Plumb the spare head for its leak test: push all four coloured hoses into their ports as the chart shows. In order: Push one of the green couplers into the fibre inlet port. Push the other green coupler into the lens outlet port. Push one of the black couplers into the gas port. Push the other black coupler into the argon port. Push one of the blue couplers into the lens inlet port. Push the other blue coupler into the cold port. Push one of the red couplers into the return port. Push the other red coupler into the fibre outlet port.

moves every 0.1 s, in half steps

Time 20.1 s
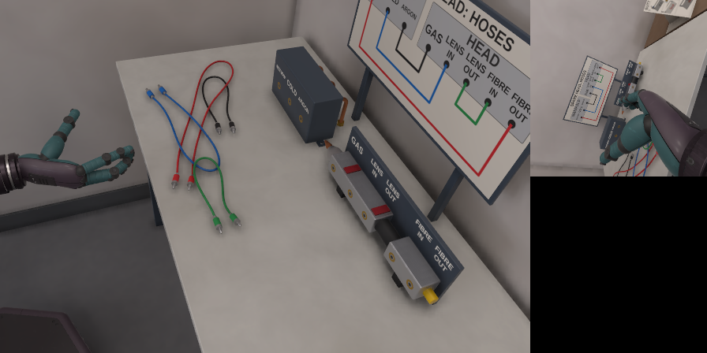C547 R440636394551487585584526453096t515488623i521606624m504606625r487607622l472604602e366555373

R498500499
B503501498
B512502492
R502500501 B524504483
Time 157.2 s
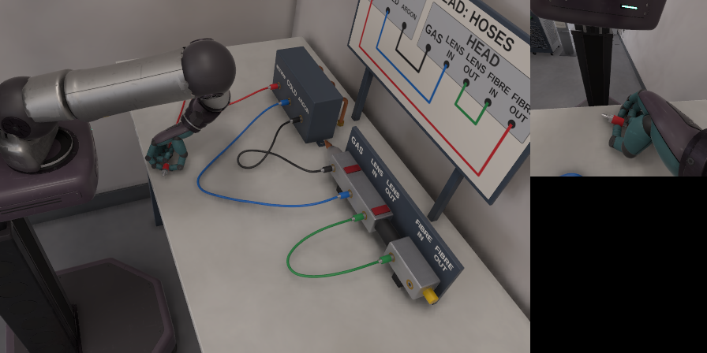C547 R454718449497588452400501507006t518531607i519559608m506544574r490540566l478539560e484612413

Rt501505498i501494497m500500499r500501499l501500499
Rt501511495i502489494m500500497r500500497l500500497
Rt502515492i503485491l501500497
Rt501513494i502487493m500500497r500500497
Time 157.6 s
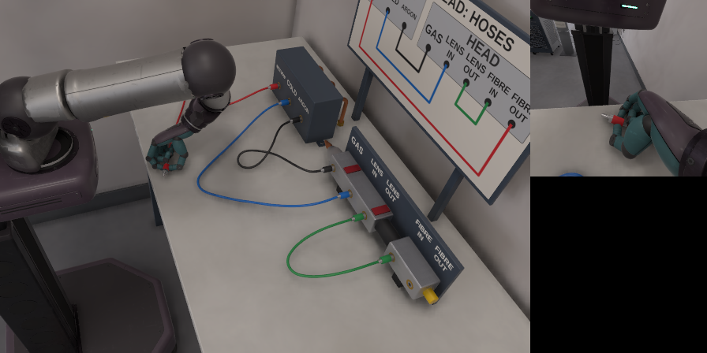C547 R454718449497588452400501507003t518533606i519558607m506544572r490540564l479540557e484612413

Rt500508496i501492496m500500497r500500497l501501498
Rt500506497i500493497m500500497r500500497l500500498
Ri500493497m500500497r500500497l500500498
R498502500t501508496i502491496m500500497r500500497l500500498
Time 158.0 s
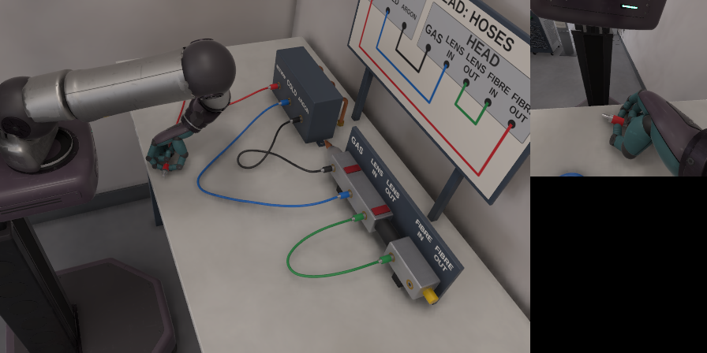C547 R454718449497588452400501507003t518533606i518558608m507544568r490540560l479540555e484612413

Rt501510496i502490495m500500497l500501498
Rt501511495i502488494m500500497r500501498l500501498
Rt501513494i502487493m500500497l500501498
Rt501514492i503486492m500501498r500501499
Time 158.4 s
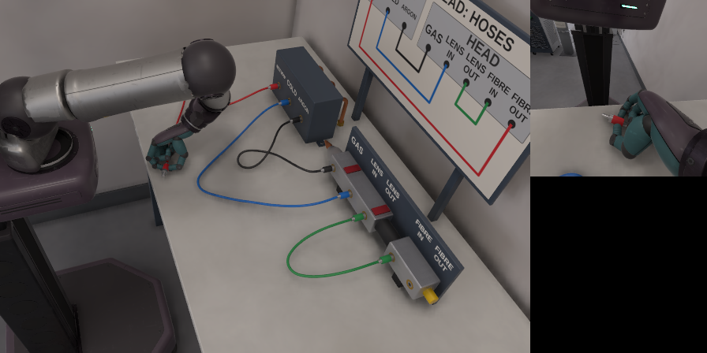C547 R454718449497588453400500507003t518533606i519558608m507544564r490541558l478541552e484612413

Rt501515492i503485492r499501499l500501499
hold
R500498500r500501499
R500492500
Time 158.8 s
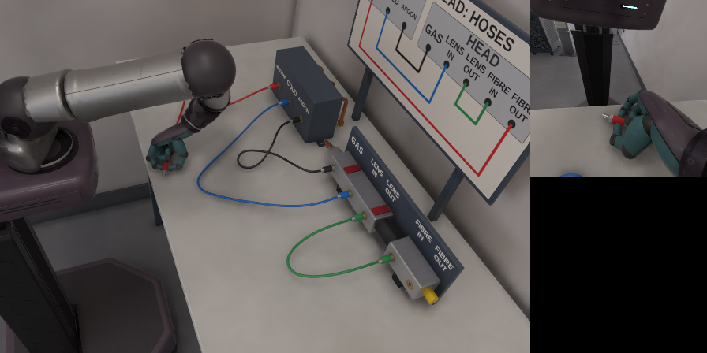C547 R454718449497588453400500507003t518533606i518558608m507545563r490542557l478542551e484612413

R498484498
R497472494t501511495i502488494m500500499r499501499
R497470492t501507497i502492496
hold
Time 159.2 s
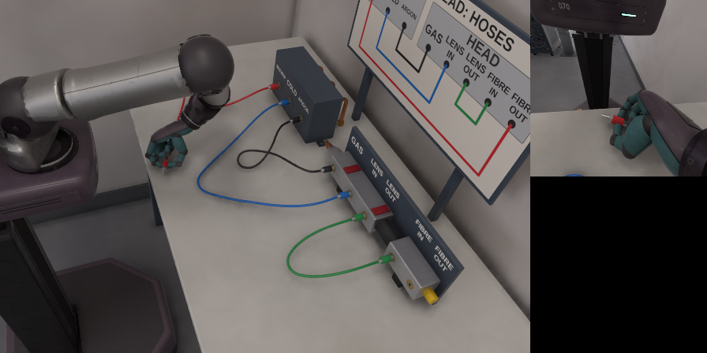C547 R454714449497588453400501508003t518533606i518558609m507545562r490543556l478542551e483609412

hold
hold
hold
R498474500498496500500t501508496i501491495
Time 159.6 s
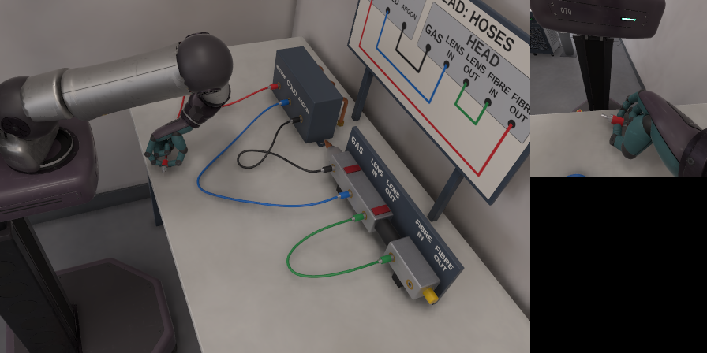C547 R454713448497588452400501507004t518533607i519558609m507545562r489543556l478542551e483608411

R500448498496490502500i501490495
R514428487494478501500
R529424475490470501500
R546436463486462498500
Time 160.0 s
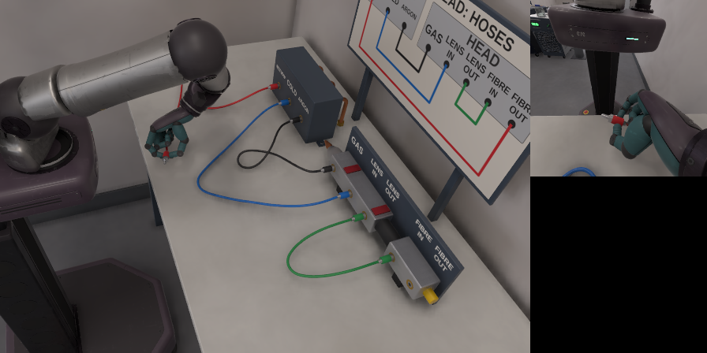C547 R456703447502586450400500496004t518533606i519558609m507545562r489543556l478542551e480601412

R558454454484460498500t501510495i502489494m500500501
R564466449484458498500t501512494i502487492
R567472445484458496500t501514493i502485491e493486505
R569472445485458494500t501516492i502484490
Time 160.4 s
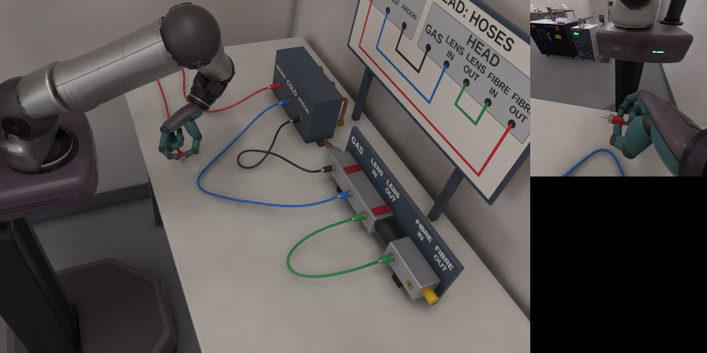C547 R468695438516581444404500472003t518533606i520558609m507545563r489543556l478542551e477597413

R569474443485458494500t502517491i502483489
R571476440487458494500t503518490i502482488
R574478436489456493500
R578480432491456493500
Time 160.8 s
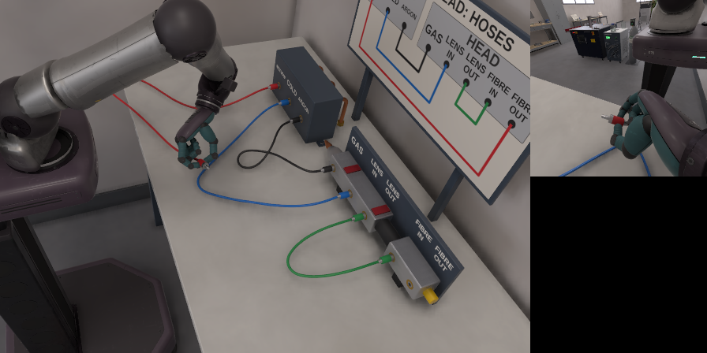C547 R481691428533576445414500448003t517534606i519558608m507545563r489543556l478542551e475593412

R581482427491456493500
R585484423493456493500e482478464
R588488417495456493500
R592492414496458496500
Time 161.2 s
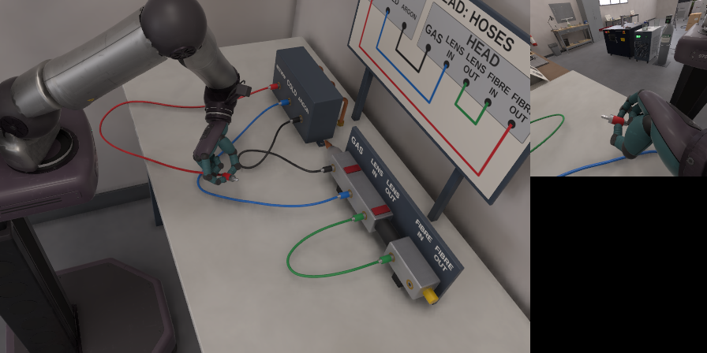C547 R497688416550572452431500428003t517534606i519558608m507545563r489543556l478542551e472588406

R593496410496458498500
R595498410498458498500
R595500410498458498500
R595498408500460498500e476488443
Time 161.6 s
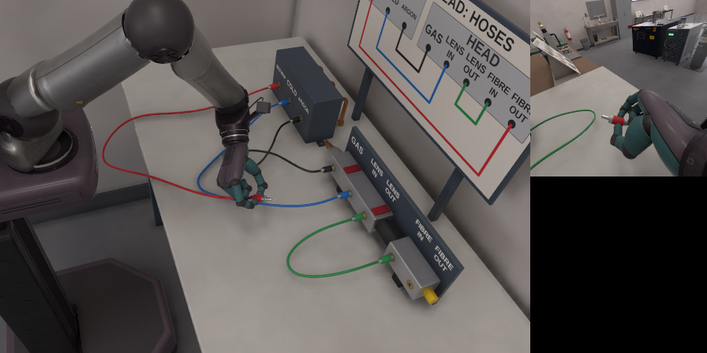C547 R515688401561571465451500413003t517534606i519558608m507545563r489543556l478542551e468585398

R595500408500460498500e477494441
R595502408500460500500e479498439
R595504410500460500500
R597508412502460504500
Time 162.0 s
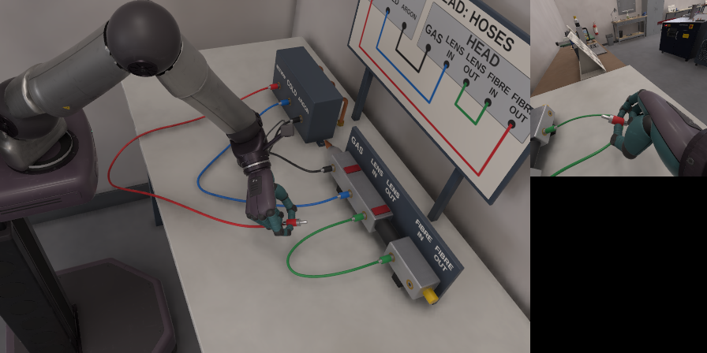C547 R533688386568571480473499404003t517534606i519558608m507545563r489543556l478542551e464584388

R598516415503460508500
R600522415502460514500
R602528419502462518500
R601534423501464522500
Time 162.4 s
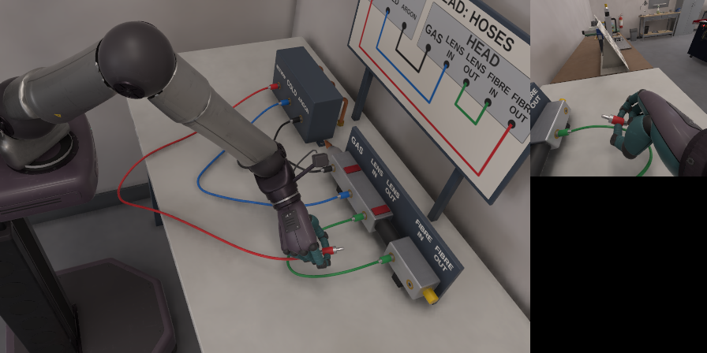C547 R551692372565576497496499400003t517534606i519558608m507545563r489543556l478542551e464588379

R601538429501464526500e523562458
R600542435499466528500
R599542445499466528500
R594540468497470526500
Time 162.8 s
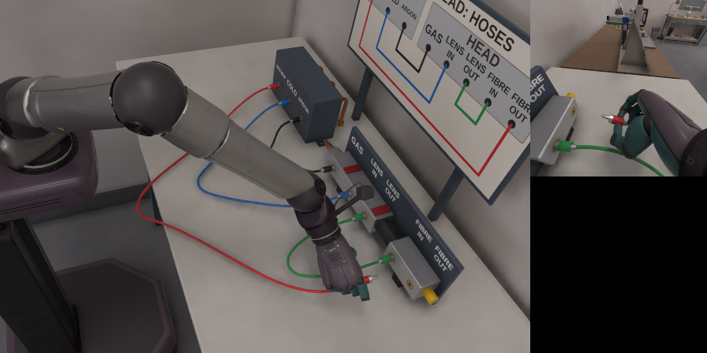C547 R568700361550586508517499401003t517534606i519558608m507545563r489543556l478542551e469600373

R586534490495472524500
R568528506496478518500
R551520512497484512500
R527512509499492506500
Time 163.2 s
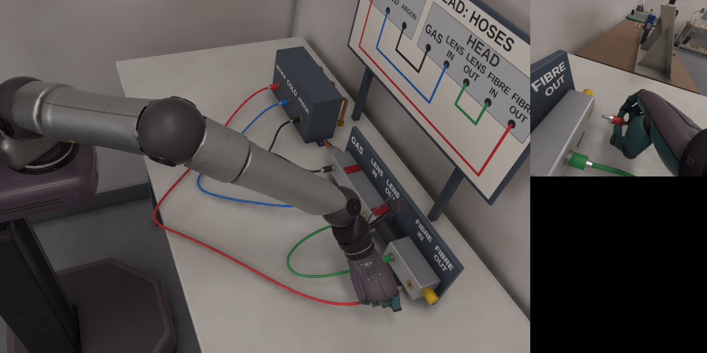C547 R581705360537592512531500405003t517534606i519558608m507545563r489543556l478542551e475613373

R511504507500496502500t503516492i503484490
Rt502511495i502488493m500501499r500501499l500500499
Rt502508497i501491495
hold
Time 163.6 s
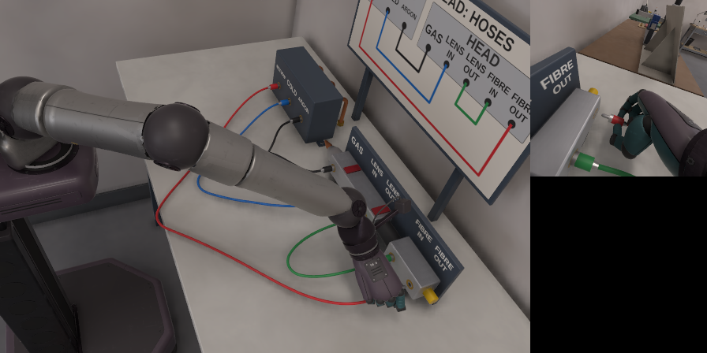C547 R583706361536592512532500405004t518533606i518558608m507546562r490543555l478542550e476615374

hold
Rt501509496m500499500r500500501l501500501
R498496502
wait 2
R501496506
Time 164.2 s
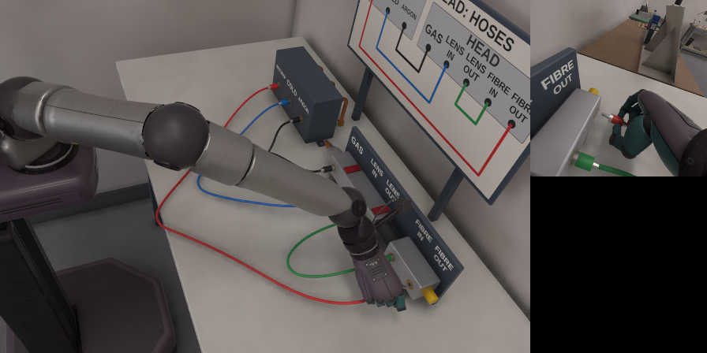C547 R583706361536592512532500405004t519533607i518558608m507545562r490543556l478542551e476615374

R505498511
R509498511
R509498509
R509498505
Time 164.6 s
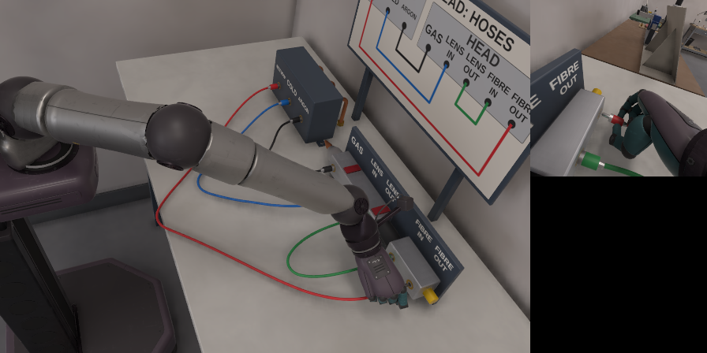C547 R584706362536592512532500405004t519533607i518558608m507545562r490543556l478542551e477616375

R507498505
R506496503498498502500
R504496502498496502500
R502496502500496502500
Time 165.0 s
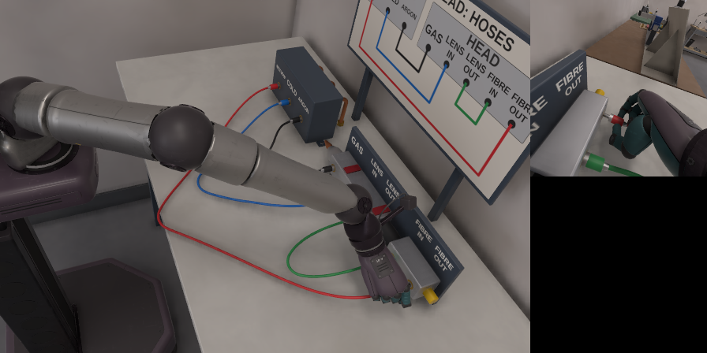C547 R586706363535593512533499406004t519533607i518558608m507545562r490543556l478542551e478618376

hold
hold
hold
R500496500498494500500
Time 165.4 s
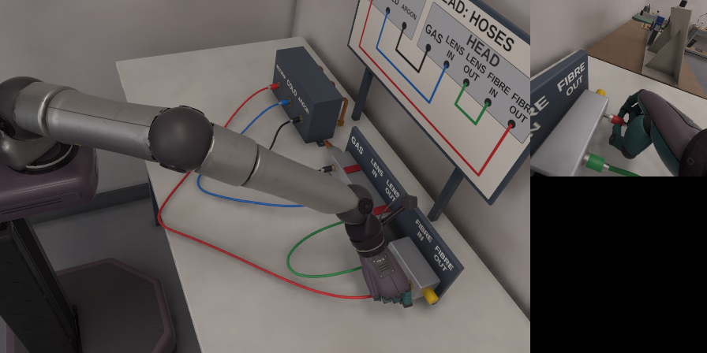C547 R586706363535593513534500406004t519533607i518558608m507545562r490543556l478542551e478618375

R502496500498490500500
R502496500500490500500
R504496502500492500500
R506498505t500511495i502489494
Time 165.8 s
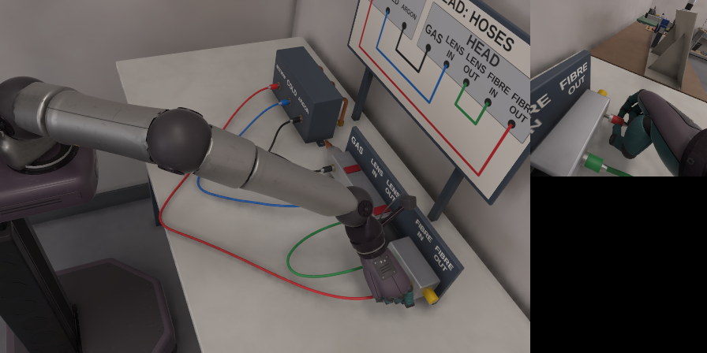C547 R586706363534593514539500408004t519533607i518558608m507545562r490543556l478542551e477618374

R507498507500500500500t500513494i503487493
R509498509500504500500t501514492i503486491
R511498511500506500500t502516491i503484490
R512498515500508500500t502517490i502483489
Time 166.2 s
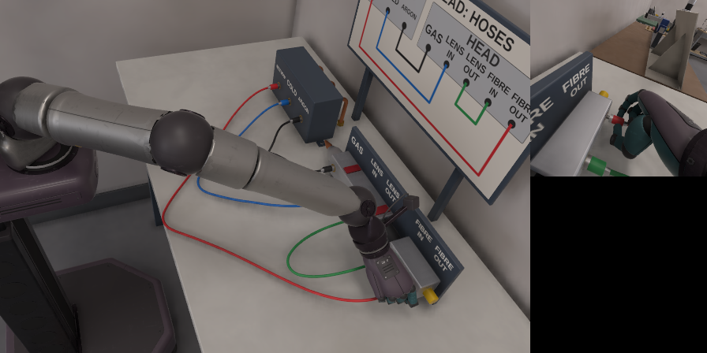C547 R588706363534593513537500407003t517534606i519558608m507545562r490543556l478542551e478620376

R514496518500508498500t502518490i503482489
R514496518500510498500
R516496520500510500500
hold
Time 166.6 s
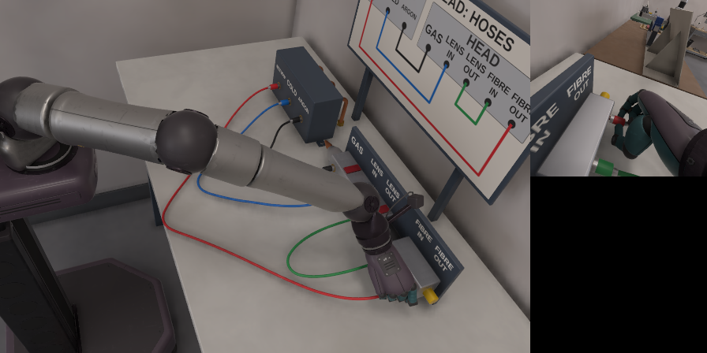C547 R589706364535593511531499405002t516534606i518558608m507545562r490543556l478542551e480622379

hold
hold
hold
R499496506500488498500t505516491
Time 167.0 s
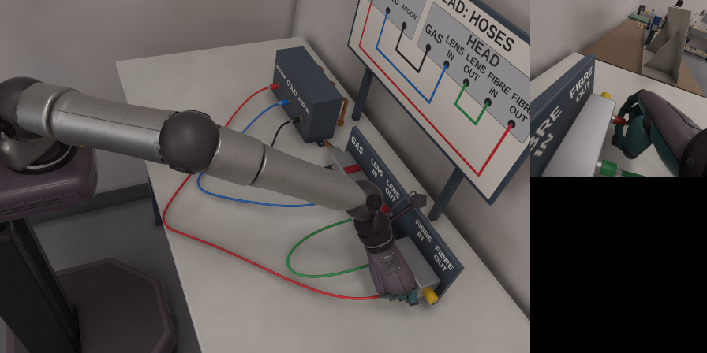C547 R590706364535593511530500405002t515535605i518558608m507545562r490543556l478542551e480623379

R490496497500478498500
R487496492500474500500
R483496490500476500500
R485494490
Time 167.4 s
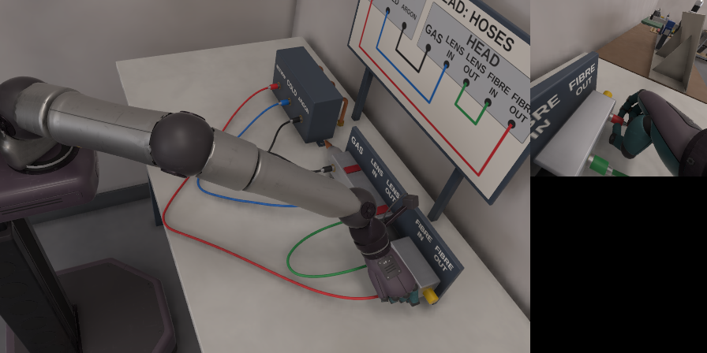C547 R589706364534593516543500410003t520534606i518558608m507545562r490543556l478542551e478620375

hold
hold
hold
R494498497500500500500t500509496i502490495
R496498500t499500500i500499500
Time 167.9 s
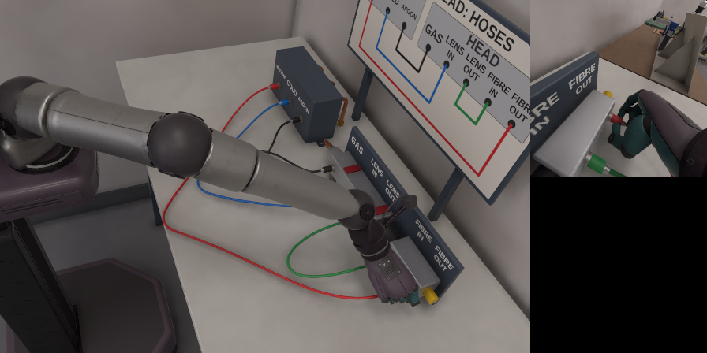C547 R589706363533593516545500411003t521533607i519558609m507545562r490543556l478542551e477619373

R498500500t500498500i500502500
R498500500t500496500i499504499
Rt499492499i499510498m500499503r500499502l500499501
Rt497492499m500499506r500498505l501498505
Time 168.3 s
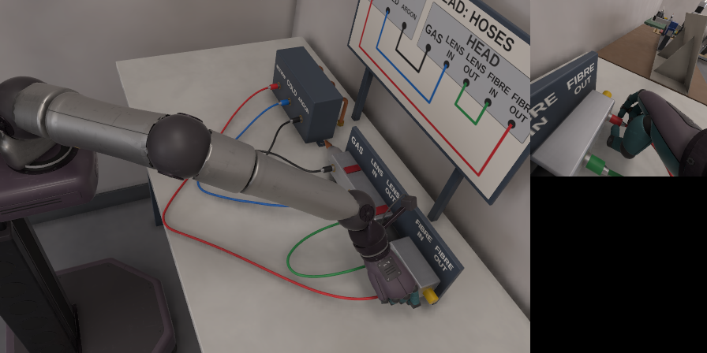C547 R588706363533593516545500411011t520528607i518563608m507544563r490543557l478542551e477620373

Rt497497499i499505499m500500507r500499504l500499503
Rt498501500m500500506r500497504l501497503
Ri500499500m500500506r500498504l501498503
hold
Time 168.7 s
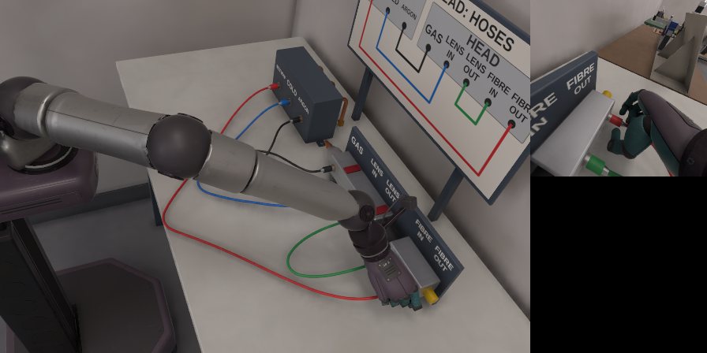C547 R589706363533593516545500411016t518525606i517568608m507544572r490540562l479538556e477620373

hold
R486476496r500500502l500500501
R473454489l500500501
R450428478503500494500r500501502
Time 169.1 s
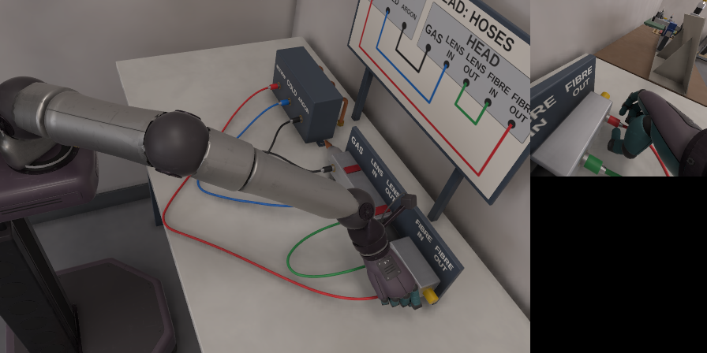C547 R587703362533593516545500411015t517526606i517568608m507544574r490539565l479538558e475617372

R431420472505500489500l500501501
R413418466508500479500m500500501
R399426464513500471500
R392434462518500468500e396404458
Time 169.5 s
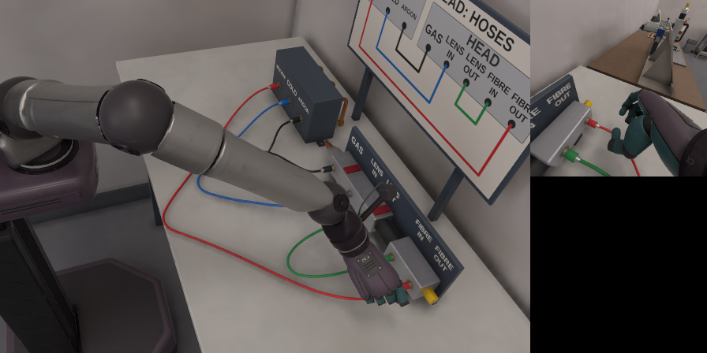C547 R574689356544588520544498410015t517526606i517568608m507544574r490540566l478539559e463598366

R387440463520500466500e382430438
R393446466518498468500e372464419
R403450471518498470500
R422456477513498473500
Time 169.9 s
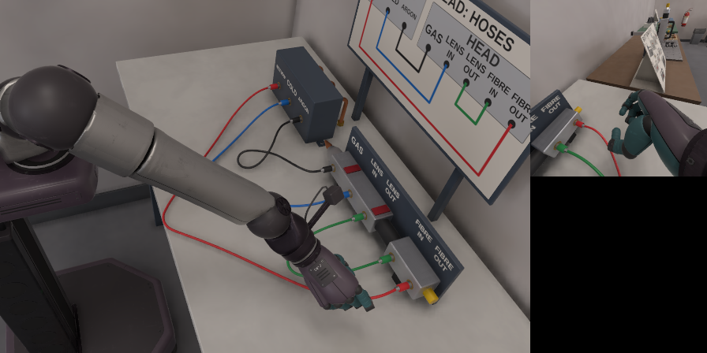C547 R556679350559575529544499410015t517526606i517568608m507544575r490540566l478539559e441589353

R442462481511500477500
R465476490
hold
hold
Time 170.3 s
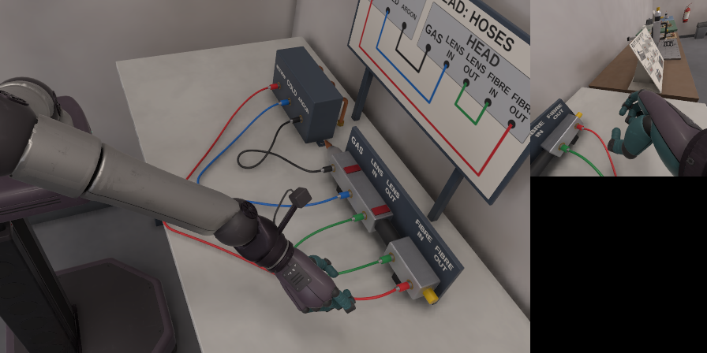C547 R549674347566568532544499410015t517526606i517568608m507544575r490540566l478539559e429591345

R498498502
hold
hold
hold
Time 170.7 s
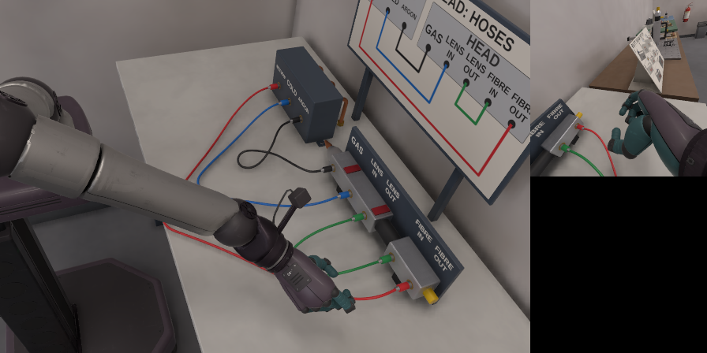C547 R549674347566567532544499410015t517526606i517568608m507544575r490540566l478539559e429591345

hold
hold
hold
hold
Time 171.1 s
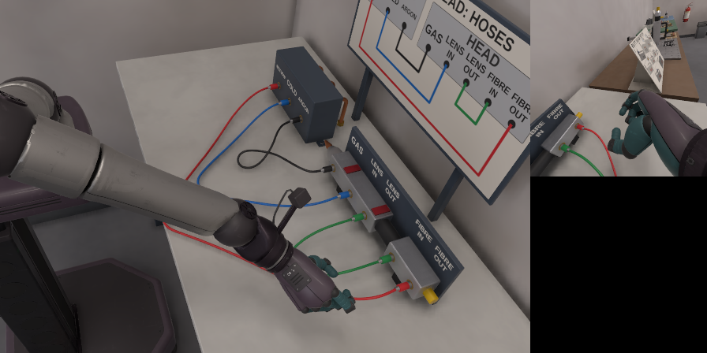C547 R549674347566567532544499410015t517526606i517568608m507544575r490540566l478539559e429591345

done
